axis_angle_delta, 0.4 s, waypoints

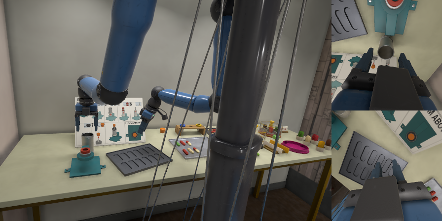R 450 -141 904, 30 16 -94, 47 -88 0, 32. L 581 101 927, 0 0 -100, 56 83 0, 72. Base. Camera -291 566 1298, 62 -74 -26, -75 -65 9

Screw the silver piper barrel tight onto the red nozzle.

right position: 0.0 0.0 0.0; rotation: -0.70 0.51 0.50 0.1
left position: 0.9 -0.6 -3.4; rotation: -0.24 -0.19 -0.95 0.1
base: 0.0 0.0 0.0
